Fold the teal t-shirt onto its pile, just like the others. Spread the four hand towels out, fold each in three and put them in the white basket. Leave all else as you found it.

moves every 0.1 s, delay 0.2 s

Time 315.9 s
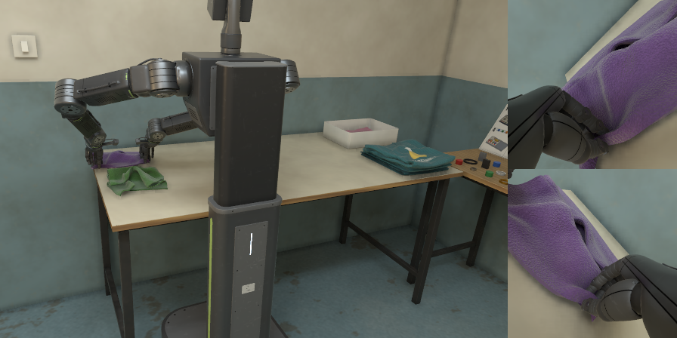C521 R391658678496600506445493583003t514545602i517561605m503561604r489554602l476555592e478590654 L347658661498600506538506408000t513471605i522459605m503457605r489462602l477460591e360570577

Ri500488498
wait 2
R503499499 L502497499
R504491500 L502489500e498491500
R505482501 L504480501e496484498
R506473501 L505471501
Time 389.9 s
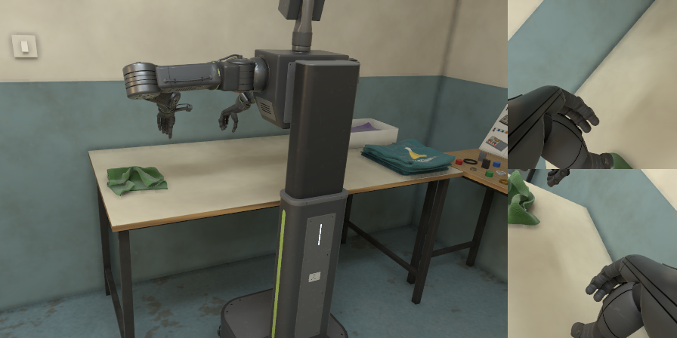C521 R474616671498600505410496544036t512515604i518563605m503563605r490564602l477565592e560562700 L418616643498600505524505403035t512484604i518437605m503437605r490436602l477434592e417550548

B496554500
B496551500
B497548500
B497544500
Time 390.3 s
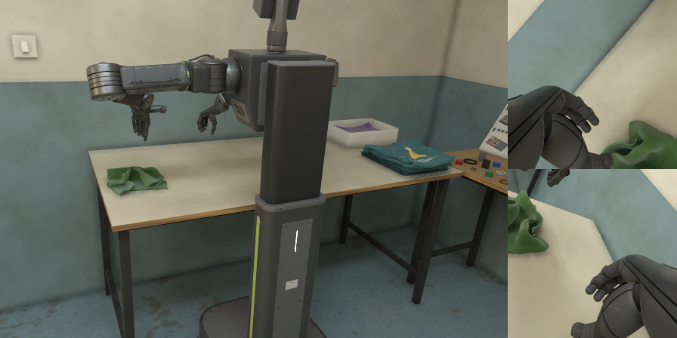C521 R454616659498600505410496544036t512515604i518563605m503563605r490564602l477565592e540562689 L398616632498600505524505403035t512484604i518437605m503437605r490436602l477434592e396550536

B497541500
B498537500
B498533500
B498529501
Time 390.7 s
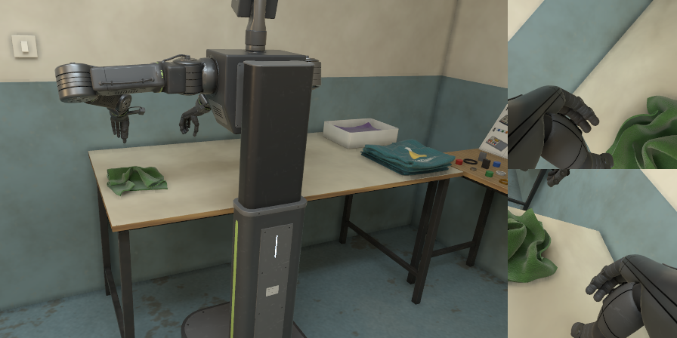C521 R439616651498600505410496544036t512515604i518563605m503563605r490564602l477565592e524562680 L383616623498600505524505403035t512484604i518437605m503437605r490436602l477434592e381550528

B498525500
B499520500
B499515500
B499511500
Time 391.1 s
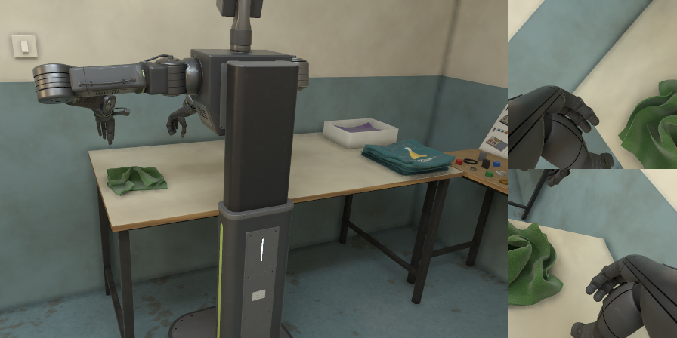C521 R429616645498600505410496544036t512515604i518563605m503563605r490564602l477565592e515562675 L373616618498600505524506403035t512484604i518437605m503437605r490436602l477434592e371550522

B499507500
hold
hold
hold
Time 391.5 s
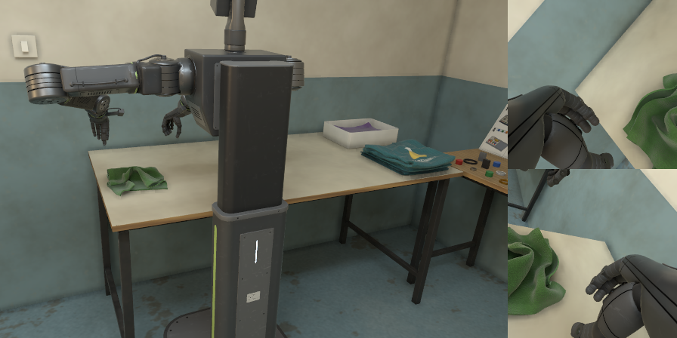C521 R426616644498600505410496544036t512515604i518563605m503563605r490564602l477565592e512562673 L370616616498600505524505403035t512484604i518437605m503437605r490436602l477434592e369550520

hold
hold
R489509505499498499500t500501500i500499500m500499500r500499500l500499500 L499509513499498499500t500499500i500501500m500501500r500501500l500501500
R476519511498497498500t500502500r500497500l500498500 L497519527497495499500r500505500l500505500
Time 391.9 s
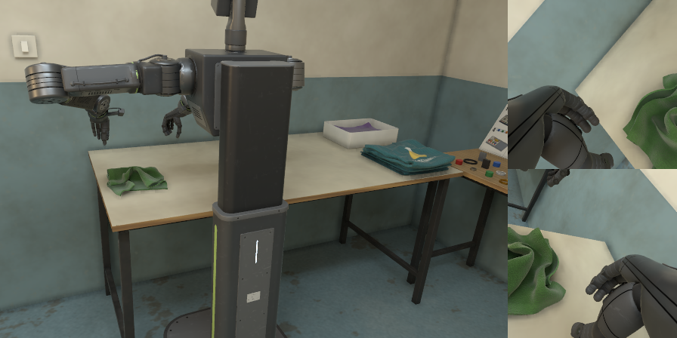C521 R426616644498600505410496544036t512515604i518563605m503563605r490564602l477565592e512562673 L370616616498600505524505403035t512484604i518437605m503437605r490436602l477434592e369550520

R463532517497495498500t501510499i500495500m500498500l500498500 L495531543496492498500t501493499i500504500m500502500
R455540521496494498500t500502500i500499500m500499500 L493540551495491498500t500498500i500502500m500502500r500502500l500502500
R456546519497494498500t501509498i500495499m500497499 L494545548496490499500t500496500i500502500r500501500l500501500
R460548516498495498500t500497501i500501500m500499500e466520478 L496547541497491499500t501488498i500506499m500504499
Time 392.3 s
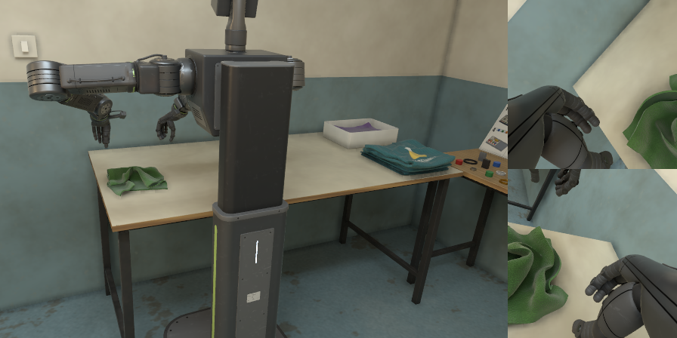C521 R416625648500600501408500540028t513521604i518560605m503562605r490561602l477563592e505566670 L368625627500600501531501405028t513480604i518440605m503439605r490440602l477438592e363550537

R467549512499496499500e469520477 L499548532498491500500t500499500i500502500m500501500
R473547510499496499500t499495501i500502501e474525475 L500547524499493500500t500503500m500501500
R481541507500497500500e481529476 L501541516499494500500
R488533505500498500500e488530478 L501533510500496500500i500499500
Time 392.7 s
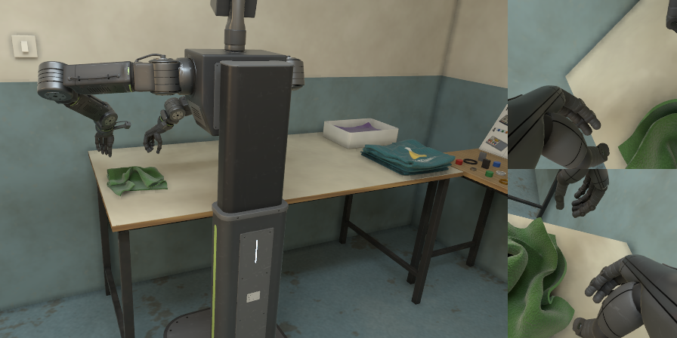C521 R404640652503600499406503535030t513519605i518561605m503561605r490561602l477563592e495573663 L367641639501600497540497408023t513477604i518442605m503441605r490441602l476439592e361556556

R494521502e494522485 L501520505i500499500
hold
hold
hold
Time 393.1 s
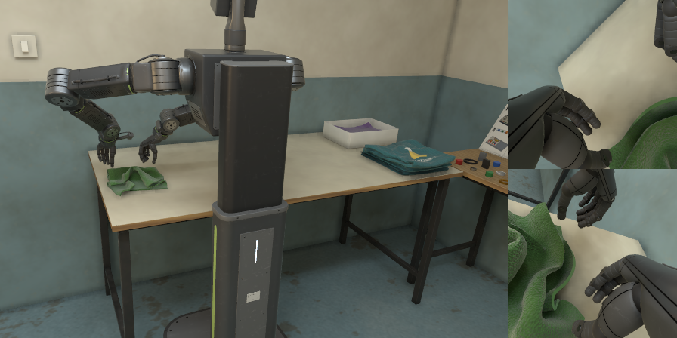C521 R401649654504600499406504533031t512518604i518561606m503561605r490561602l477563592e492580658 L366649642502600497543496410026t513480604i518441605m503441605r490441602l476439592e362560562

hold
R501505499 L501504498
R501510499e499510492 L501510497
R500515499e499517488 L502515496
